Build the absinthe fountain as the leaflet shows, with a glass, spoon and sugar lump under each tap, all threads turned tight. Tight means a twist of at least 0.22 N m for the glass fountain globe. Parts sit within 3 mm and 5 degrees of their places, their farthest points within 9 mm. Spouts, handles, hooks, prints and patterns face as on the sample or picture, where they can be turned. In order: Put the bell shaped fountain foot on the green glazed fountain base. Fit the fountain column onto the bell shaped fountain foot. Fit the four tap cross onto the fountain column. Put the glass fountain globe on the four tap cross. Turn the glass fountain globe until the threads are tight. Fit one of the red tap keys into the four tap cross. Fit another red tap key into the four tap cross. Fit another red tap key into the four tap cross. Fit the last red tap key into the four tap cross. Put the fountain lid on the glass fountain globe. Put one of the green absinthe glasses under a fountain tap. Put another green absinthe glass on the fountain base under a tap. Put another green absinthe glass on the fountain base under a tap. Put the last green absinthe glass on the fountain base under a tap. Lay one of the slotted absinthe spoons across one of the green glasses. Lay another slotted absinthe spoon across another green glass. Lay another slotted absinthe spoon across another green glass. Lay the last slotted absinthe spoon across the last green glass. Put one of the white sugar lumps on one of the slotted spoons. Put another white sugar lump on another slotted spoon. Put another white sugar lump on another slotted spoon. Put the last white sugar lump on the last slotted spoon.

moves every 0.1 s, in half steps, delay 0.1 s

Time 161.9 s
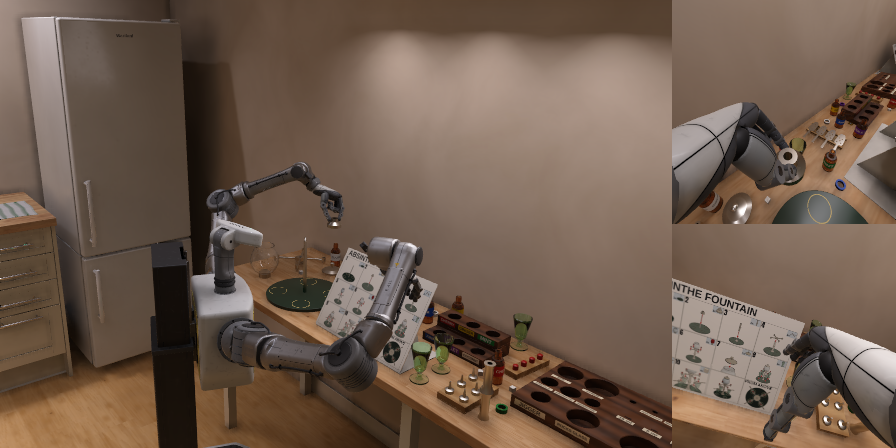C518 R548683649484596525584500554104t509490633i525612635m507613635r489613631e512683554 L501668807513587452403501475012t515470634i517431635m507452568r489453560e391659808

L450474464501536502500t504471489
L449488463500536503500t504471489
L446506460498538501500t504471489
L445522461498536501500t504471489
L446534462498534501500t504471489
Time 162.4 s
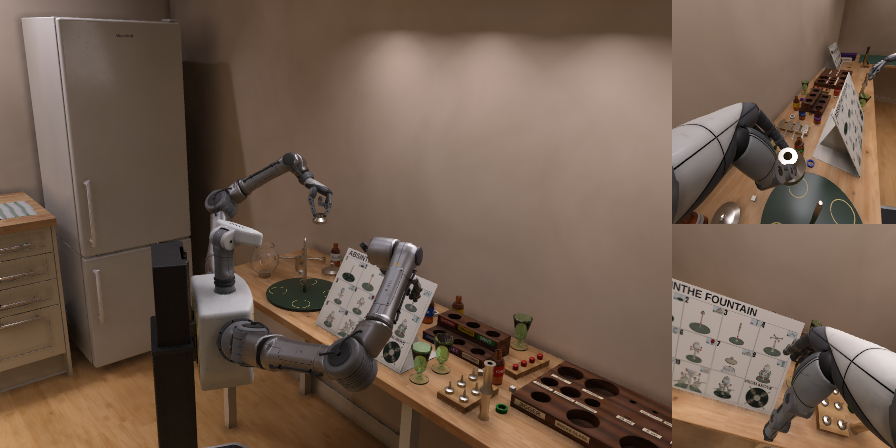C518 R548683649484596525584500554104t509490633i525612635m507613635r489613631e512683554 L486664796495587451401501513012t515470634i517431635m507452568r489453560e387663810

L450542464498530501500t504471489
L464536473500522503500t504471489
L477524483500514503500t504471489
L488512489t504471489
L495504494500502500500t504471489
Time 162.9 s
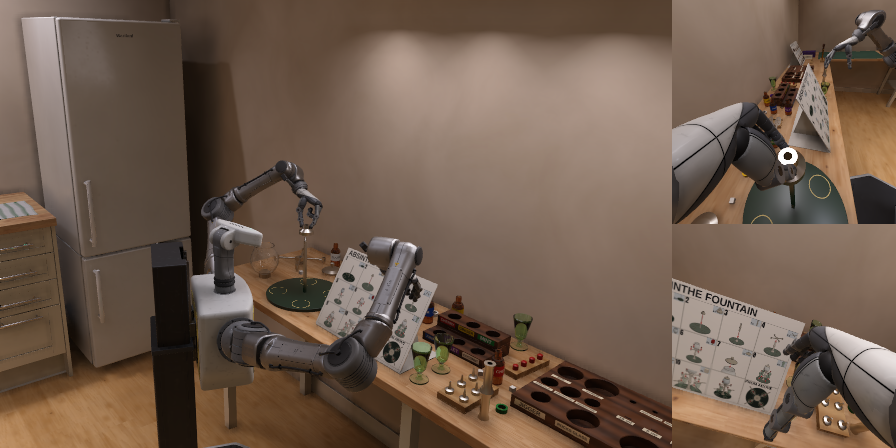C518 R548682649484596525584500554104t509490633i525612635m507613635r489613631e512683554 L476672789485587453405501532012t515470634i517431635m507452568r489453560e384670813

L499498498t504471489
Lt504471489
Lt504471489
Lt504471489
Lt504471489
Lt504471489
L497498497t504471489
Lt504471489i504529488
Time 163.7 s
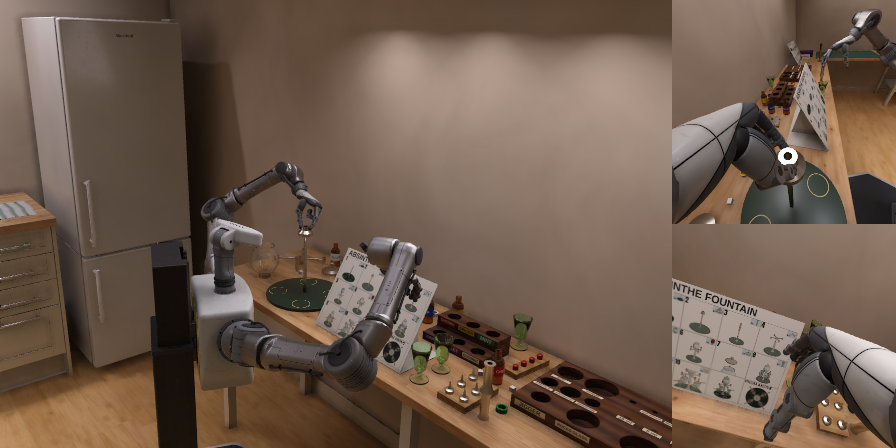C518 R548683649484596525584500554104t509490633i525612635m507613635r489613631e512683554 L475673789484587453406501533012t515470634i517431635m507452568r489453560e384670813

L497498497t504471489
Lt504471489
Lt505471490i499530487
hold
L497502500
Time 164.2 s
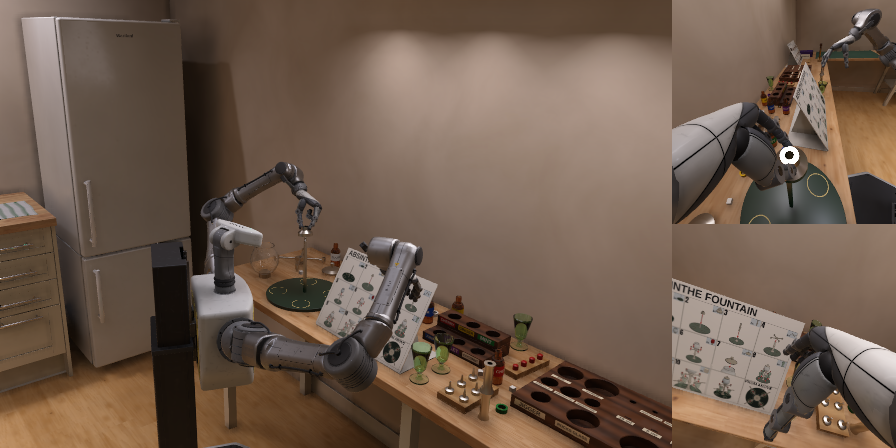C518 R548683649484596525584500554104t509490633i525612635m507613635r489613631e512683554 L475673789484587453406501533012t515469634i521431636m507452568r489453560e384670813

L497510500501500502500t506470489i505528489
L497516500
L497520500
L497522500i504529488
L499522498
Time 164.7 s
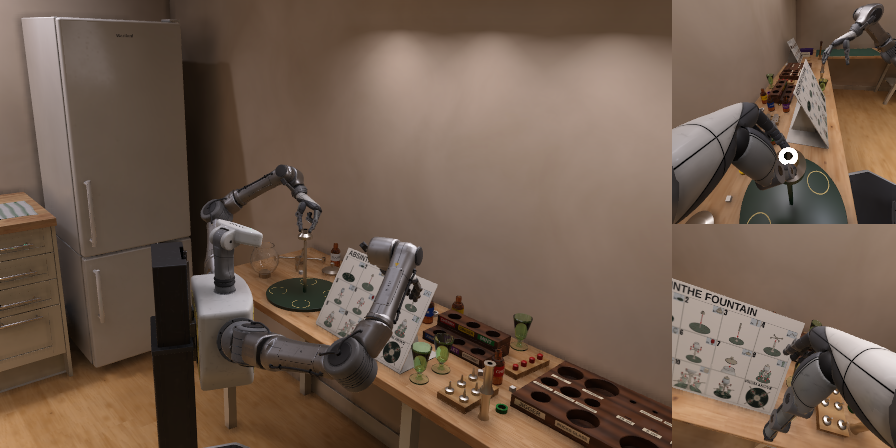C518 R548683649484596525584500554104t509490633i525612635m507613635r489613631e512683554 L475677789483587454406500533012t515469634i519431636m507452567r489453560e383672814

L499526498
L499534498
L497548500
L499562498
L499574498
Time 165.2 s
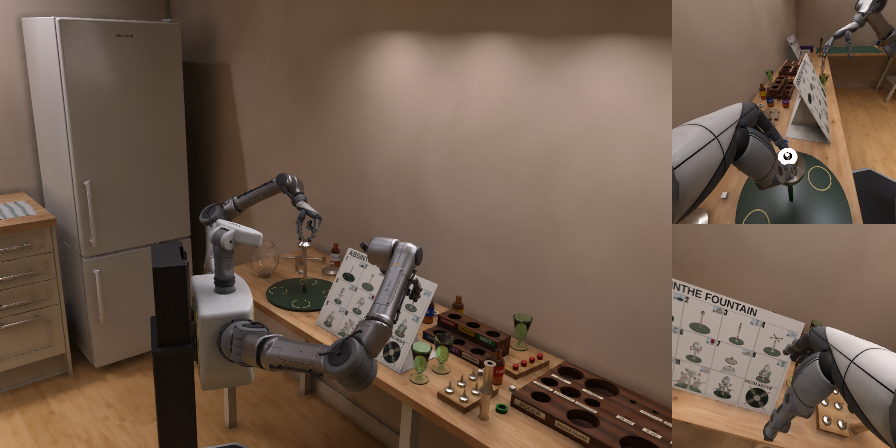C518 R548683649484596525584500554104t509490633i525612635m507613635r489613631e512683554 L475686789483587453406500533012t515470634i516431635m507452567r489453560e381678816

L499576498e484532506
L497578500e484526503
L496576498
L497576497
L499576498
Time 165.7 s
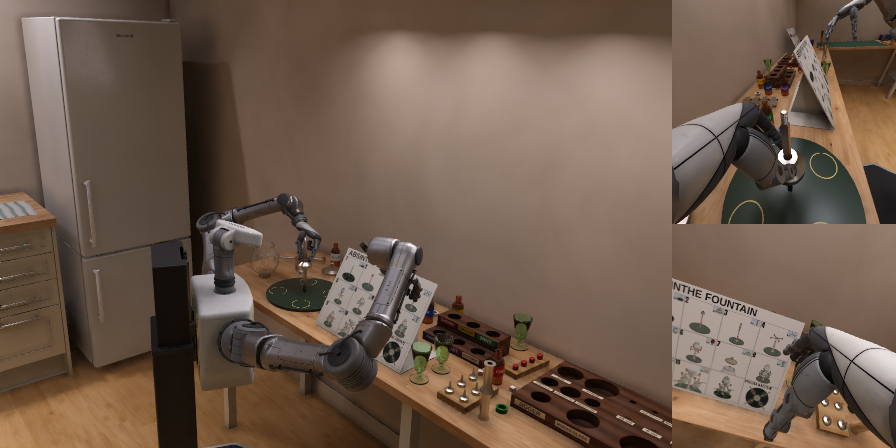C518 R548683649484596525584500554104t509490633i525612635m507613635r489613631e512683554 L475710789483587453406500534012t515470634i516431635m507452567r489453560e376689818

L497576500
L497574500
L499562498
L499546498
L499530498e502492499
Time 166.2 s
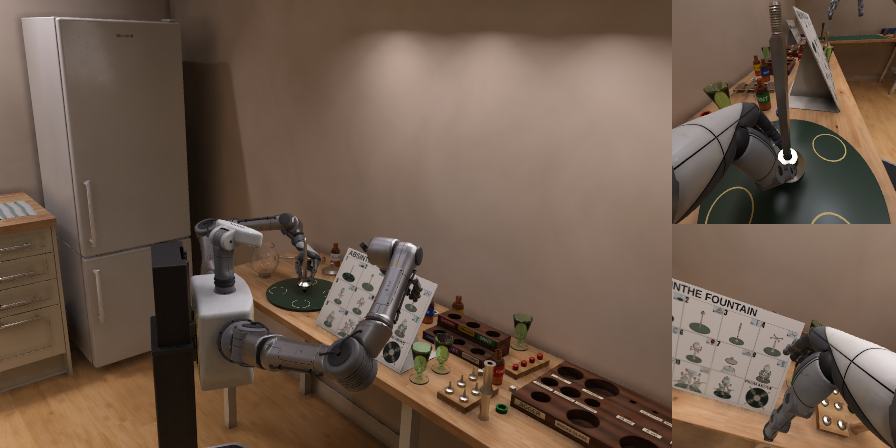C518 R548683649484596525584500554104t509490633i525612635m507613635r489613631e512683554 L475728789483587453406500534012t515470634i516431635m507452567r489453560e374694819

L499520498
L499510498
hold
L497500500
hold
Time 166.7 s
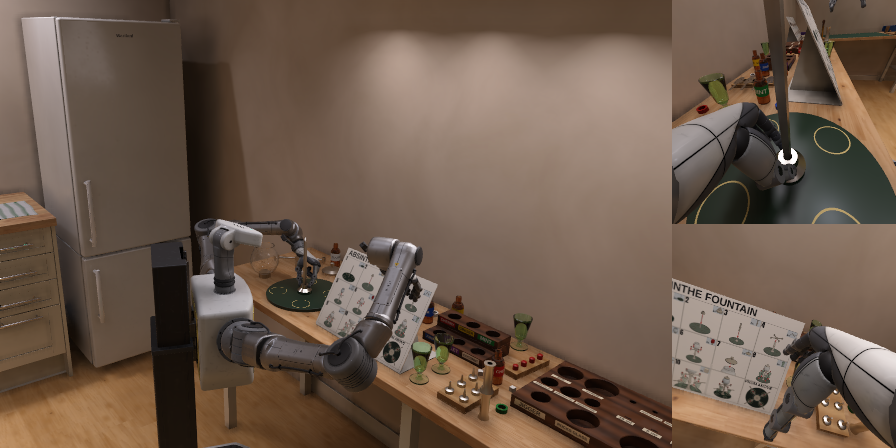C518 R548683649484596525584500554104t509490633i525612635m507613635r489613631e512683554 L475734789483587453406500533012t515470634i517431635m507452567r489453560e374694818

hold
Lt504477492i503522492
Lt501492498i501508498
Lt500501500i501500500
Li500499500
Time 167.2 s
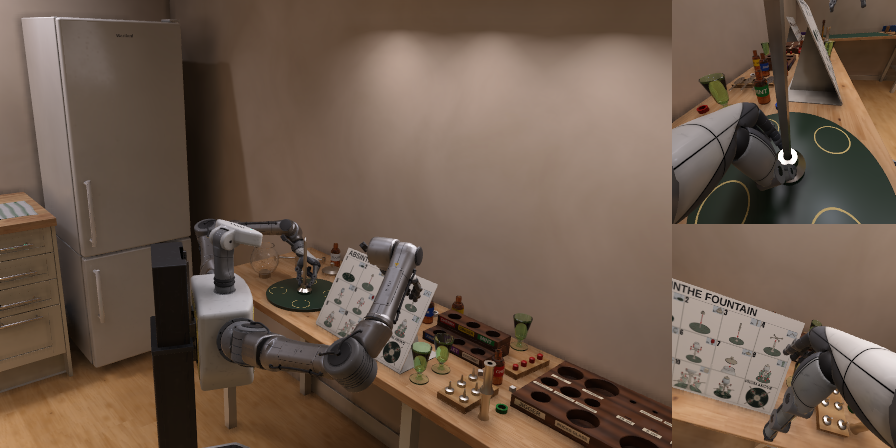C518 R548683649484596525584500554104t509490633i525612635m507613635r489613631e512683554 L475734789484587453406500533013t515471634i516430635m507452567r489453560e373694818

hold
Lt500500499i500499500
L499500498t499502500i500498500
Lt499506500i500494500m500501504r500501503
Lt498509500i500490500m500501506r500501506
Lt499507500i500492500m500500506r500501506
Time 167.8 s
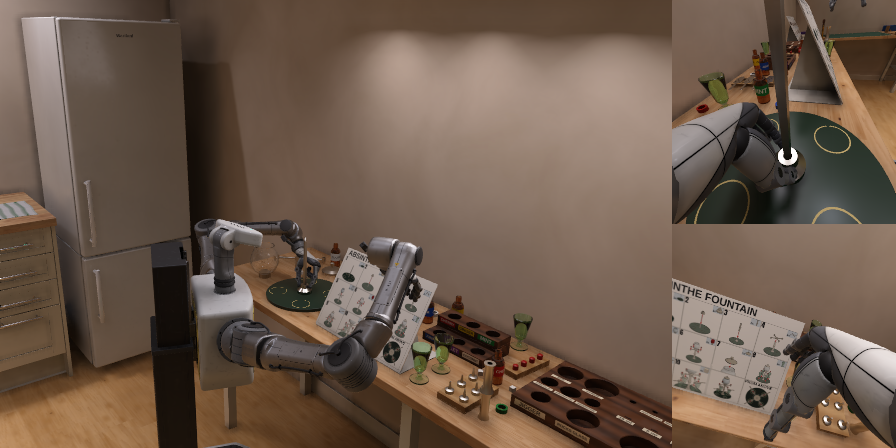C518 R548683649484596525584500554104t509490633i525612635m507613635r489613631e512683555 L475734789483587453406500533021t514476634i516424636m507452570r489454562e374694818

Lt500503500i500496500m500500507r500501506
Lm500500506r500502505
Lm500500505
Lr500501502
Lm500500501
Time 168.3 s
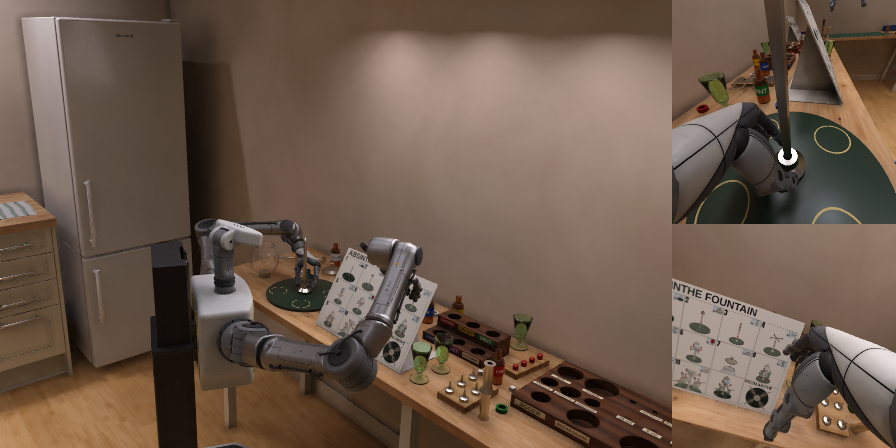C518 R548683649484596525584500554104t509490633i525612635m507613635r489613631e512683554 L475734789483587453406500533029t513481634i516418636m507453579r489457571e374694818

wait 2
L500482506
L505466514
L508452525
L510442536503498500500
L509442556506492500500
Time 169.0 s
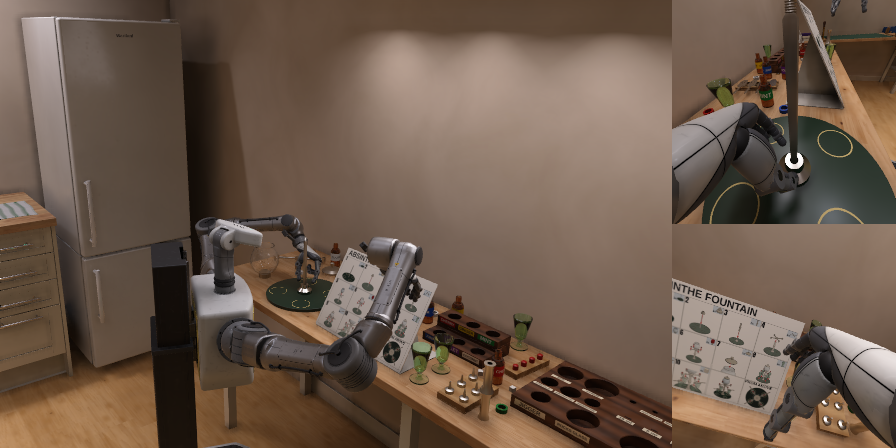C518 R548683649484596525584500554104t509490633i525612635m507613635r489613631e512683554 L476728793484587453406500533029t514480634i516418636m507453580r490457571e375691818

L508446573507488499500
L508450586509484498500
L509452593511480498500
L509454596511480498500
L509454596513480499500
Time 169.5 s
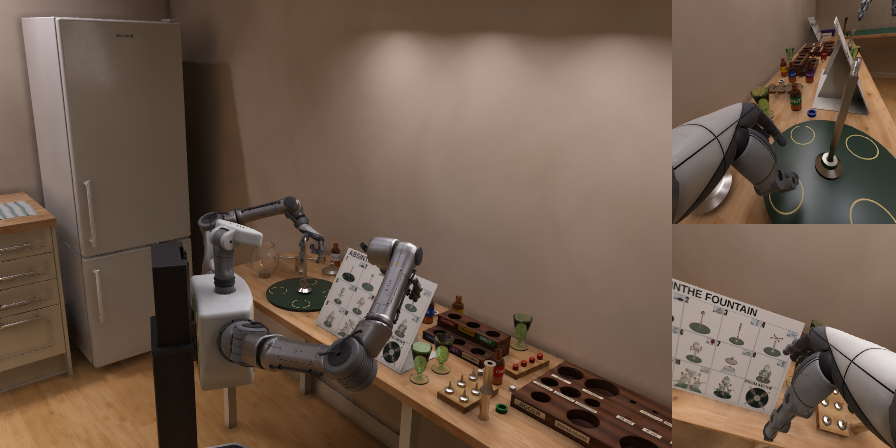C518 R548683649484596525584500554104t509490633i525612635m507613635r489613631e512683554 L480714814490590458402499521029t514480634i516418636m507453580r490457571e379686818

L508454597514478498500
L509452596514480498500
L507456590513482499500
L508460578511482498500e541448483
L506472559509486498500e533468489
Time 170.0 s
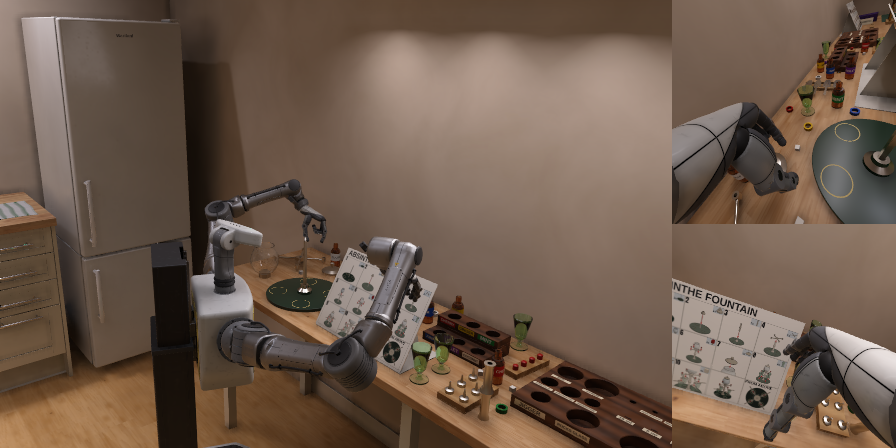C518 R548682649484596525584500554104t509490633i525612635m507613635r489613631e512683554 L483702840498594466400499503029t514480634i516418636m507453580r490457571e387672814

L503484537507492499500
L500492518506496500500
hold
hold
hold
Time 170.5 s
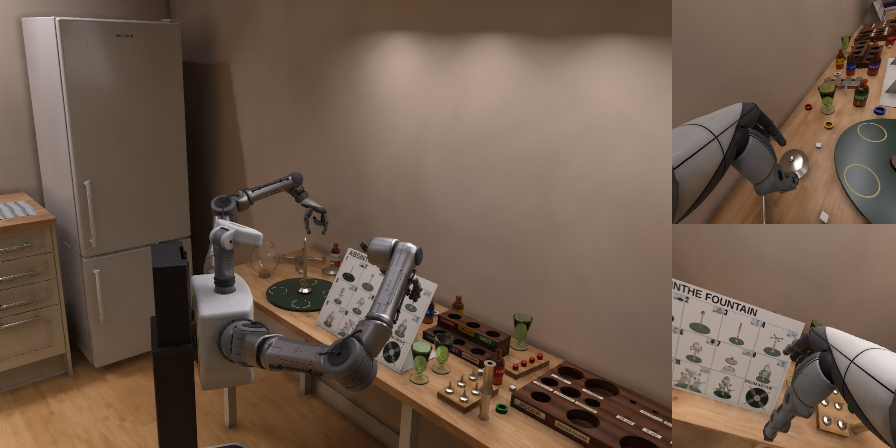C518 R548683649484596525584500554104t509490633i525612635m507613635r489613631e512683554 L484698850501596471400500495029t514480634i516418636m507453580r490457571e391667813

R499496498 L497494497
R499484498e503488503 L497482497e504482499
R499468498e501470502 L499466496e504466499
R497454497e503460503 L499454496e506454498
R497446497e505456506 L497446497e507450496
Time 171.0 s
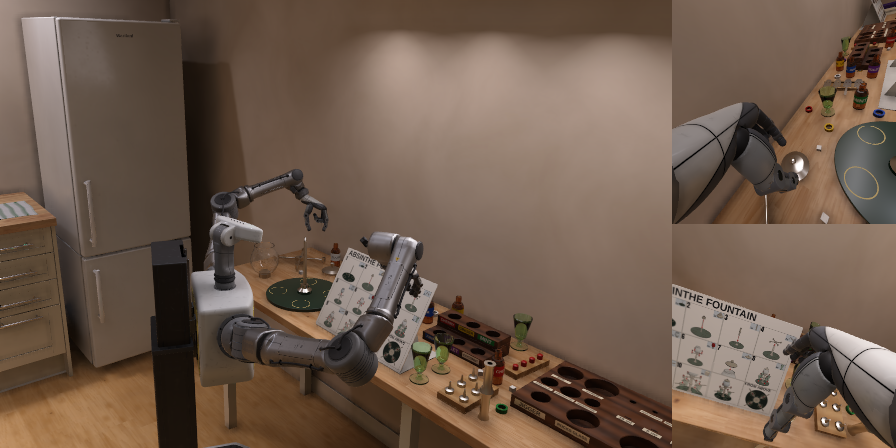C518 R548678649484596525584500554104t509490633i525612635m507613635r489613631e512680555 L484693850501596471400500495029t514480634i516418636m507453580r490457571e391664813

R499450498e504456505 L499446498e507450496
R500454497e503456503 L499452498e506452498
R499456496e501460502 L497456497e504456499
R497460497e501462502 L497460497e503458500
R497460497e501460502 L497458497e504456499
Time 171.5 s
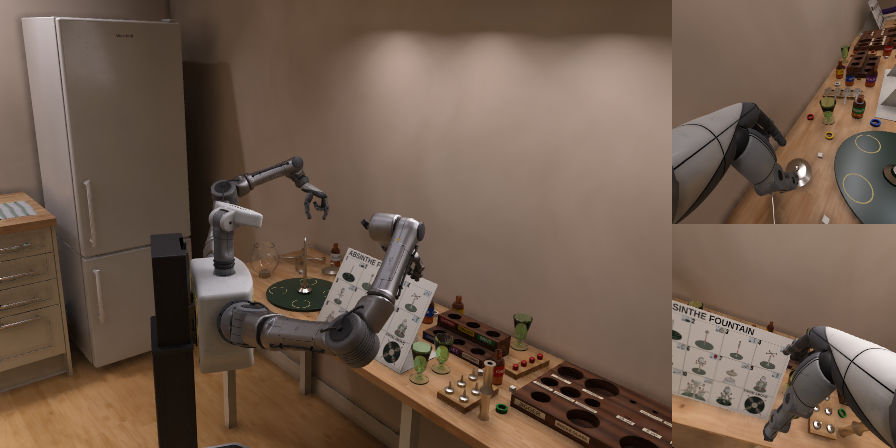C518 R548664649484596525584500554104t509490633i525612635m507613635r489613631e513665555 L484679850501596471400500495029t514480634i516418636m507453580r490457571e392649812

R499458498e501460502 L497458497e504456499
R499464498e500462500 L497464497e503460500
R499480498e500474497 L497478497e498470501
hold
hold
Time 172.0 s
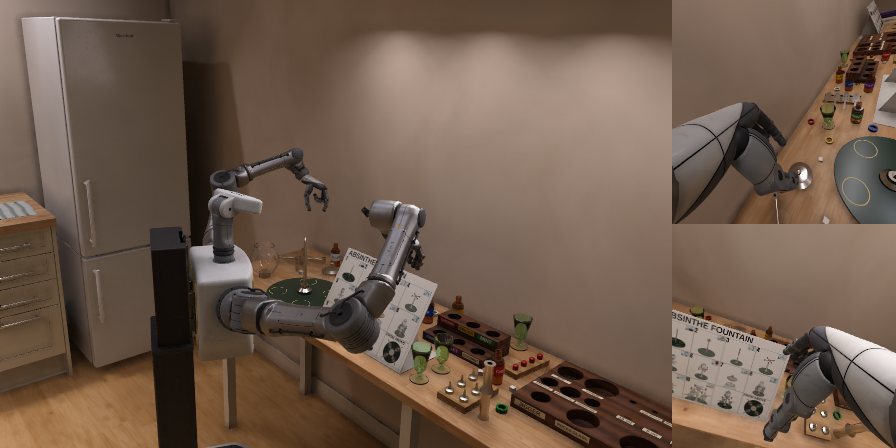C518 R548657649484596525584500554104t509490633i525612635m507613635r489613631e512657554 L484672850501596471400500495029t514480634i516418636m507453580r490457571e391641813

hold
hold
hold
E492509
R497498497 E469532
E442560
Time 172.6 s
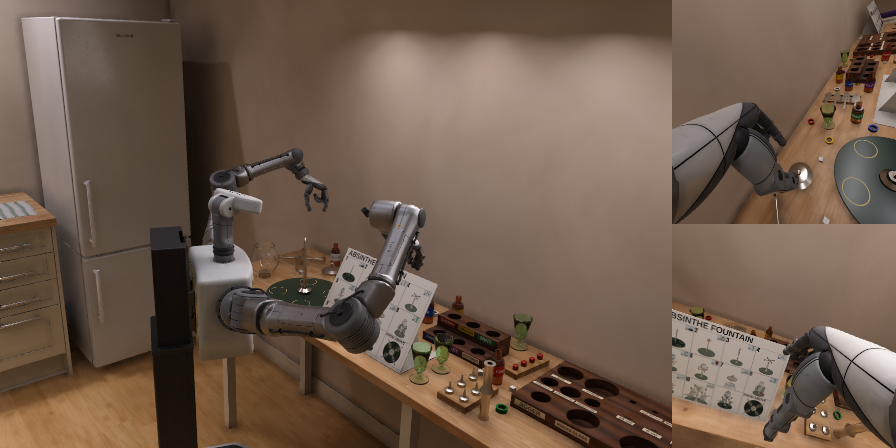C518 R548657649484596525584500554104t509490633i525612635m507613635r489613631e512657554 L484672850501596471400500495029t514480634i516418636m507453580r490457571e391641813

E423579
E425578
E448554
hold
hold
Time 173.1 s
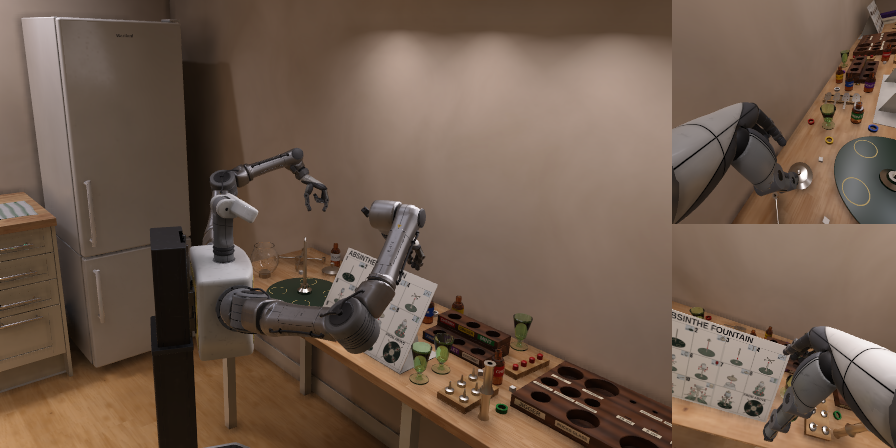C518 R548657649484596525584500554104t509490633i525612635m507613635r489613631e512657554 L484672850501596471400500495029t514480634i516418636m507453580r490457571e391641813

hold
hold
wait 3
E500494
E500487
E500485
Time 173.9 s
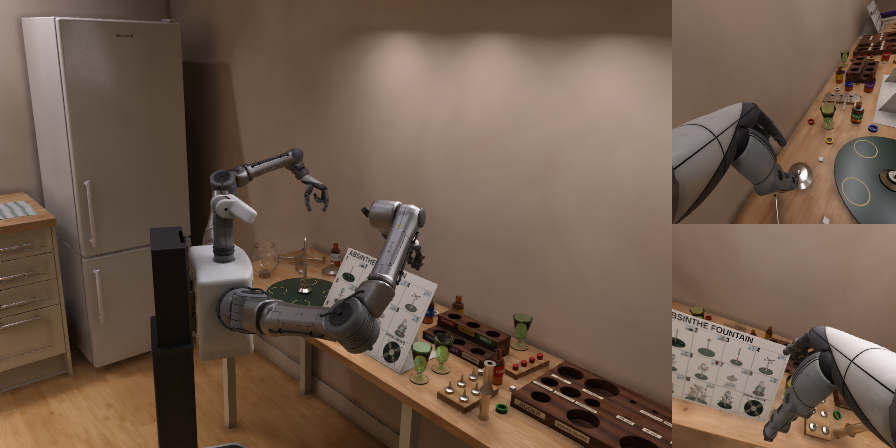C518 R548657649484596525584500554104t509490633i525612635m507613635r489613631e512657554 L484672850501596471400500495029t514480634i516418636m507453580r490457571e391641813

hold
hold
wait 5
Rm500499500
Ri497500500m499484499r500491501
Ri494500500m498457486r499460495
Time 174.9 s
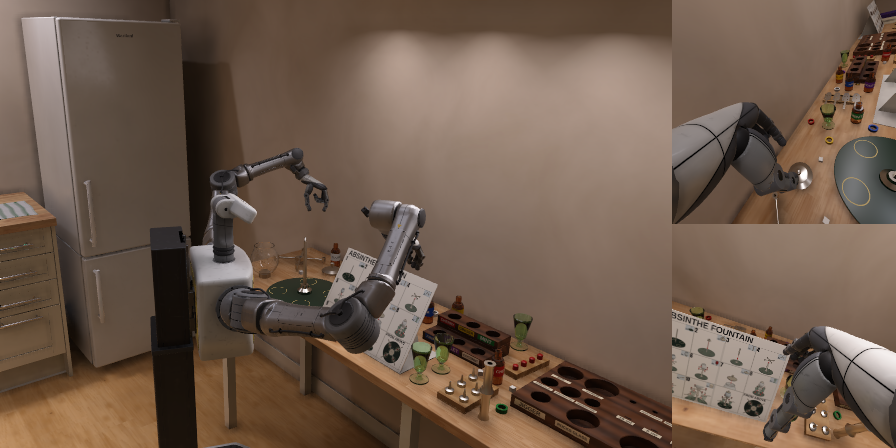C518 R548657649484596525584500554104t509490633i525612635m507613635r489613631e512657554 L484672850501596471400500495029t514480634i516418636m507453580r490457571e391641813

Ri493500499m500442461r500434467
Ri495500499m501456450r500446446
Rm502481463r502475453
Rr501497474
Rm500499495
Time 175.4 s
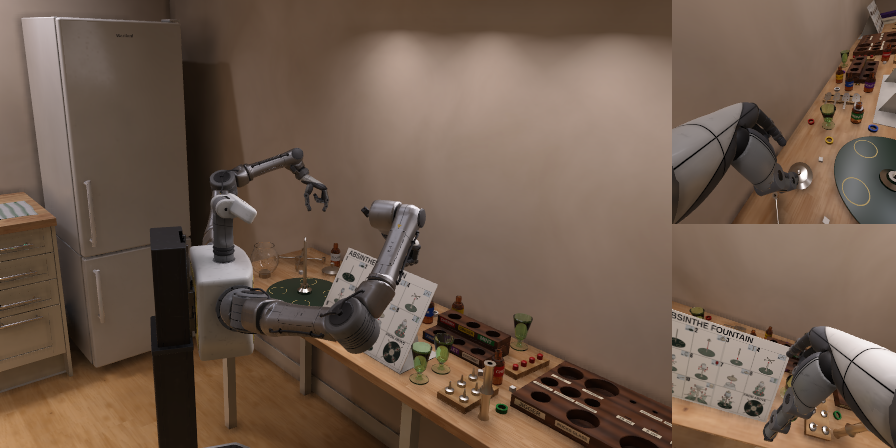C518 R548657649484596525584500554074t509490633i517612634m506548585r489543582e512657554 L484672850501596471400500495029t514480634i516418636m507453580r490457571e391641813

Rr500500495
R500500496t500504501i499493502r500500498
R510504485502504501500t501507501i499489502
R522510471504510500500t502510500i500487501
R539518450506516501500t501510500i500489500
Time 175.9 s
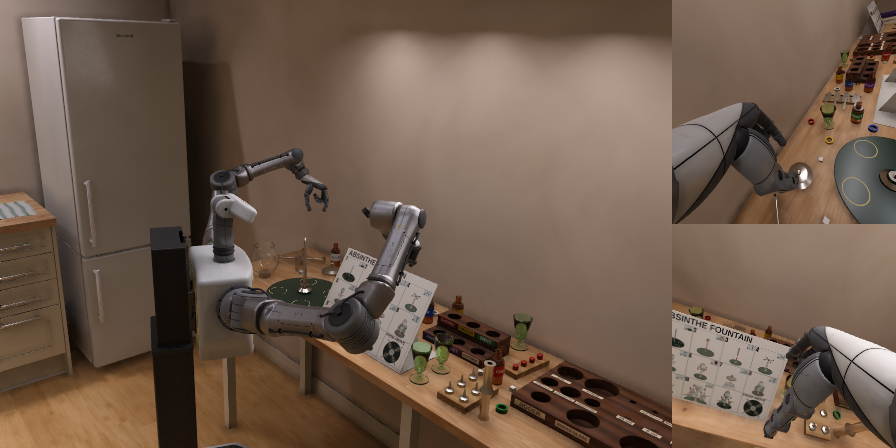C518 R549657648484595526585500553066t509494634i516605636m506547580r489543571e512658554 L484672850501596471400500495029t514480634i516418636m507453580r490457571e391641813

R553526433506522501500t501510500i500490500
R563530422508524502500t502510500i500490500
R567532418511526501500t502510500i500490500
R568534416509528500500t502510500i500496500
R567534418508528502500t501503500i500497500
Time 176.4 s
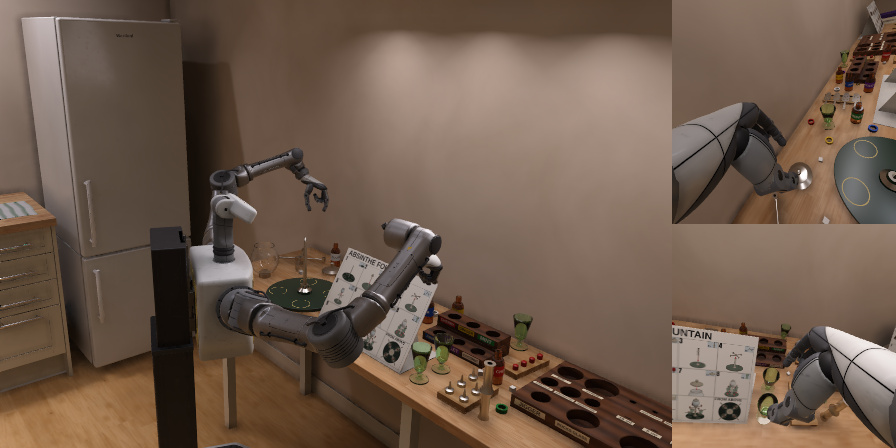C518 R564664631489593535594498535041t512510634i516587636m506547580r489543571e501661543 L484672850501596471400500495029t514480634i516418636m507453580r490457571e391641813

R566534419508528502500t500503500
R568534420509528500500
R568534420509528500500
R567534418509528500500i500497500e488504492
R565536421509530500500t500506499i501492499m500500498r500500498
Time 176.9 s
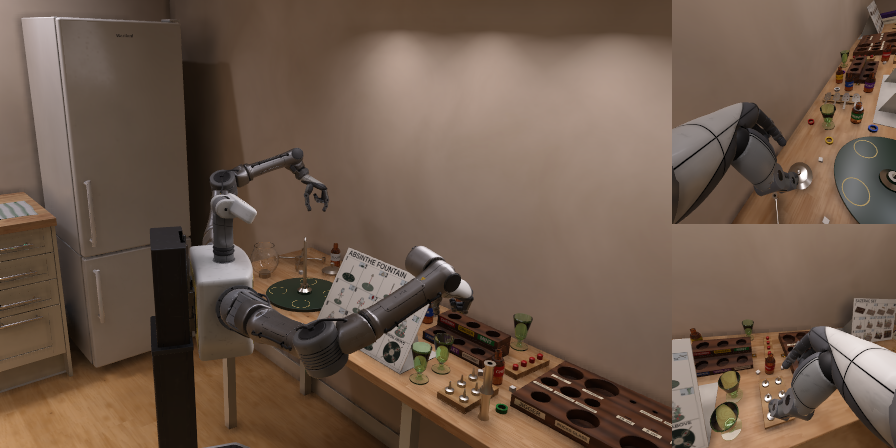C518 R583674610497589545600498510034t513516634i516585636m506547580r489543571e494664538 L484672850501596471400500495029t514480634i516418636m507453580r490457571e391641813

R564542423509530500500t500501500i500501500m501500500r501500500
R560554427511532501500i500503500r500500501
R554566435511532501500m500500501r500500501
R537574454510530498500
R520576474508526497500
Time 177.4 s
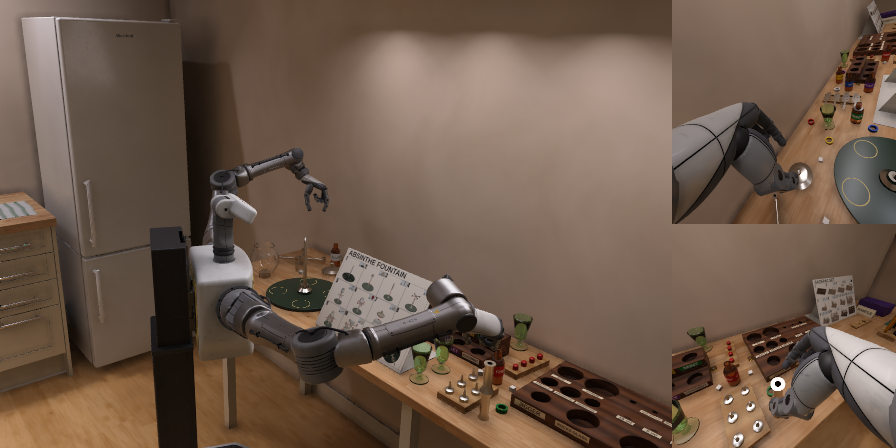C518 R601687589510585552598500481032t513517634i517584635m507547580r489543572e493667536 L484672849501596471400500495029t514480634i516418636m507453580r490457571e391641813

R507562490505520498500
R501542498504512497500
R497520501501506498500
hold
hold
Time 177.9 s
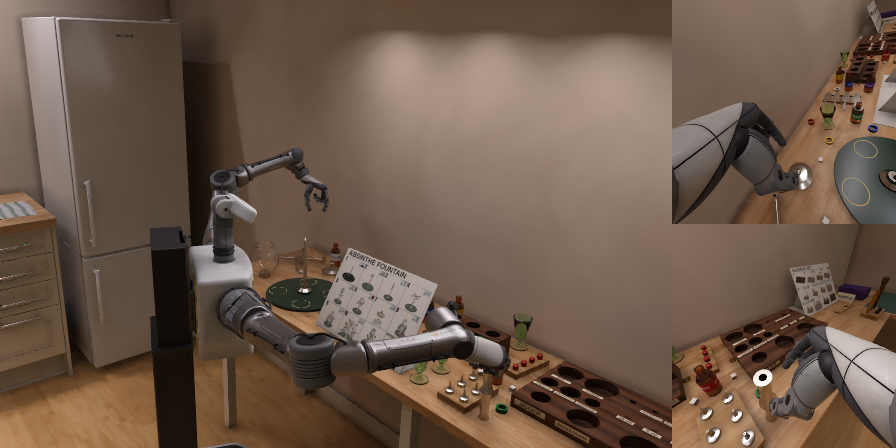C518 R605701586520582554594500466032t513517634i517584635m507547580r489543572e490669534 L484672849501596471400500495029t514480634i516418636m507453580r490457571e391641813

hold
R501508507
R504518513
R505528521
R507534526
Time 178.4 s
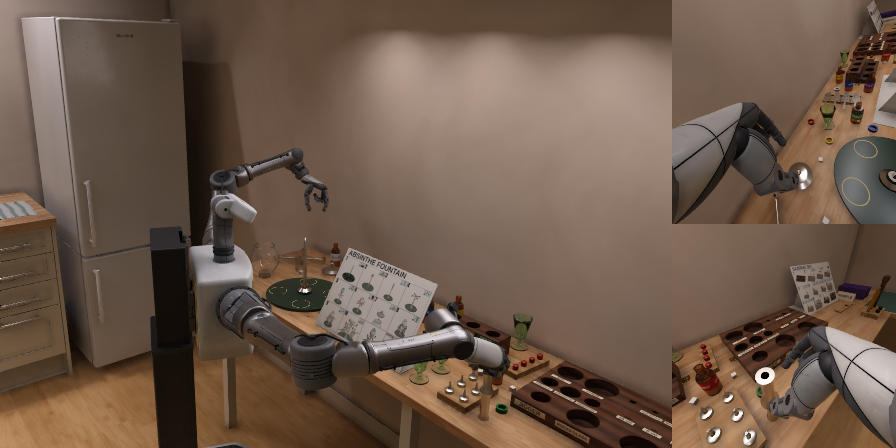C518 R605704588519582554594500466032t513517634i517584635m507547580r489543572e492671535 L484672849501596471400500495029t514480634i516418636m507453580r490457571e391641813

R506532523
R504524518
R502518514
R502514510
hold
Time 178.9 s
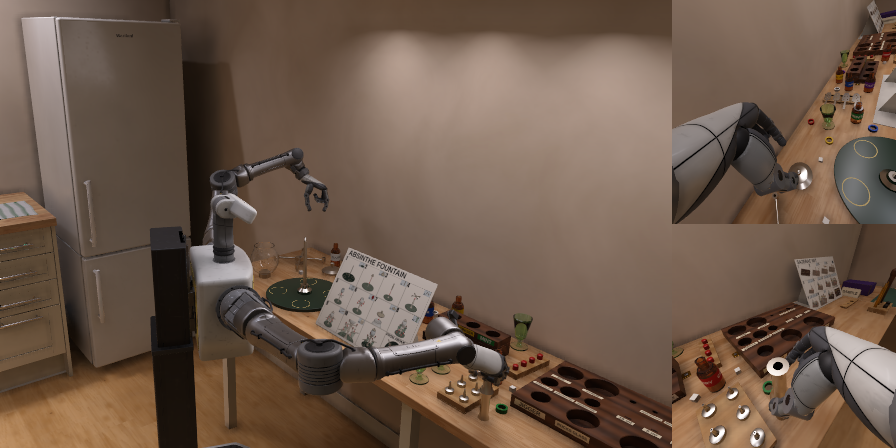C518 R607712594519582554594500466033t513517634i517584635m507547580r489543572e495674536 L484672849501596471400500495029t514480634i516418636m507453580r490457571e391641813

hold
R497498501t501502500i500498500
Rt501506500i500495500
Rt501505500
Rt501504500i500495500
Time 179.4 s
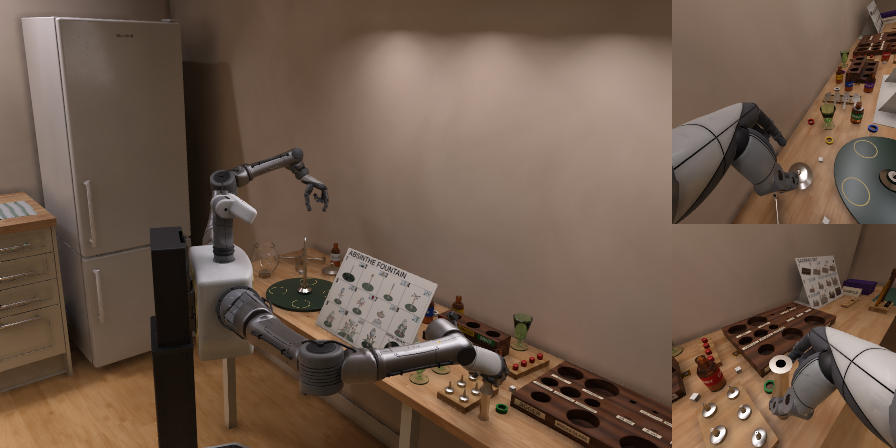C518 R607713594519582554594500466027t514521634i517581635m507547580r489543572e495674537 L484672849501596471400500495029t514480634i516418636m507453580r490457571e391641813

Rt501503500i500495500
Rt501503500i500495500
Rt501503500i500495500
Rt501504500i500495500
Ri500495500
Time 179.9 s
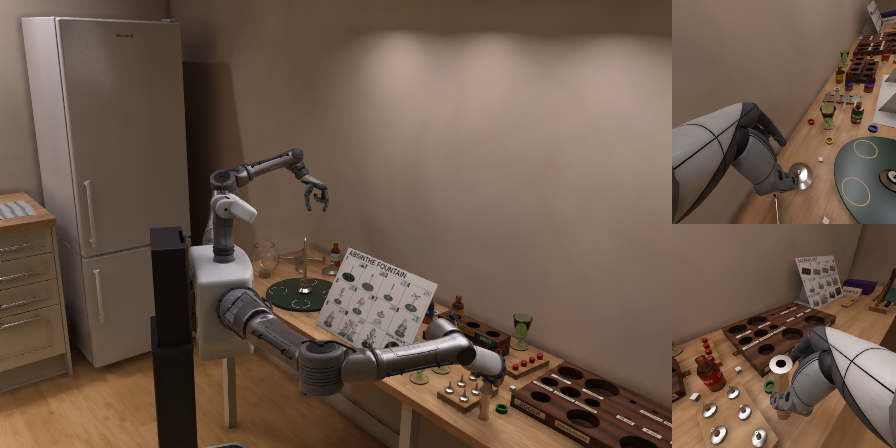C518 R607713594519582554594500466020t514525634i517575636m507547580r489543572e495674537 L484672849501596471400500495029t514480634i516418636m507453580r490457571e391641813

Rt501504500i500495500
Rt501504500i500495500
Rt501504500i500494500
Rt501504500i500494500
Rt500501500i500499499
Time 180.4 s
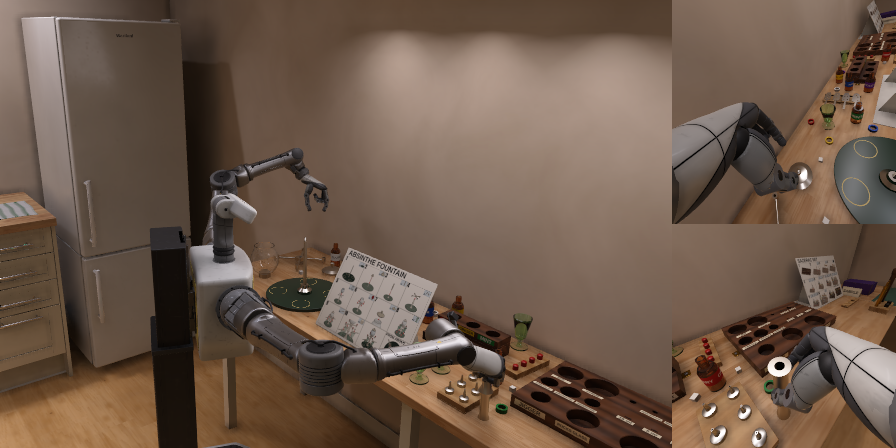C518 R607712594519582554594500466011t515530634i517568636m507547580r489543572e495674537 L484672849501596471400500495029t514480634i516418636m507453580r490457571e391641813

Rt500506498i501492497m500500499r500500499
Rt501514496i502485495m500500497r500500497
R498498499t502520494i503480493r500500497
Rt501519494m500500496r500500497
Rt501520494m500500497r500500497
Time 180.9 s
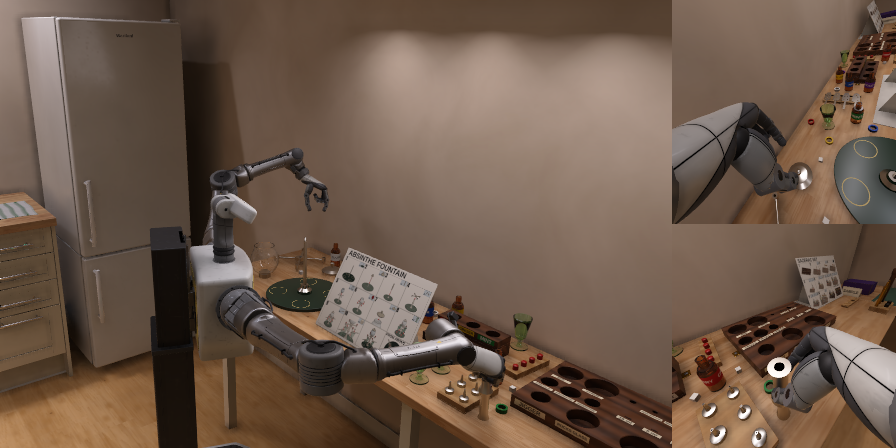C518 R607713594519582554594500466008t515532634i517565635m507547578r489544569e495674537 L484672849501596471400500495029t514480634i516418636m507453580r490457571e391641813

Rt501520494m500500497r500500497
Rt501520494m500500497r500500497
Rt501520494m500500497r500501497
Rt501520494m500500497r500501497
Rt501520494m500500497r500501497
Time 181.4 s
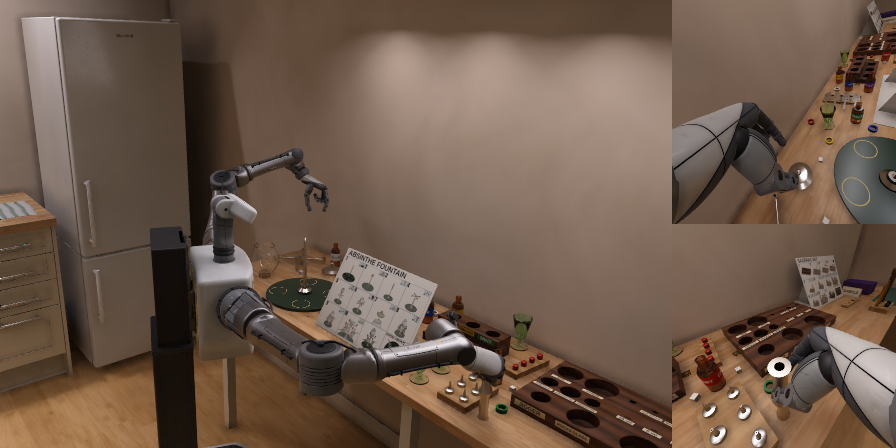C518 R607713594519582554594500466008t515532634i517565635m507547573r489544564e495674537 L484672849501596471400500495029t514480634i516418636m507453580r490457571e391641813

R496496498t501520494m500500497
Rt501520494m500500497r500501498
Rt501520494m500501498
Rt501520494m500501498r500502499
Rt501520494
R498488499t501520494
R498472499t501520494
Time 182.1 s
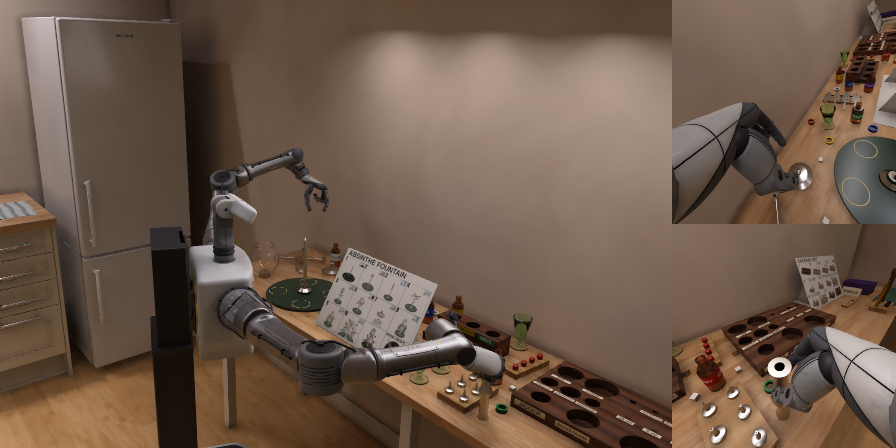C518 R607712594519582554594500466009t516532634i517565635m507549568r489547560e495674537 L484672849501596471400500495029t514480634i516418636m507453580r490457571e391641813

R498452499500498500500t501520494
R496434498500494500500t501520494
R496424503500492500500t501520494
R494426508500490500500t501520494
R482430527500488500500t501520494
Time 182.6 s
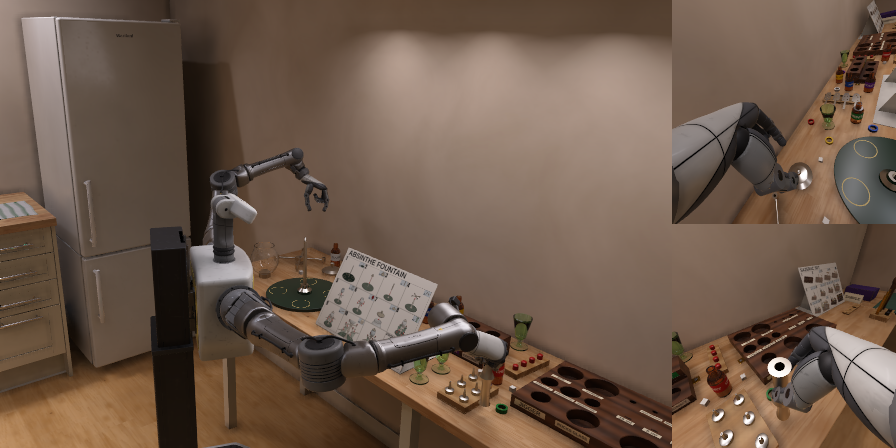C518 R607697594517582555596500471008t516532634i517565635m507549567r489547560e496671538 L484672849501596471400500495029t514480634i516418636m507453580r490457571e391641813

R468434549500486500500t501520494
R458442568500484500500t501520494
R452450581500484500500t501520494
R449456586500484500500t501520494
R448462588502484501500t501520494e516490513
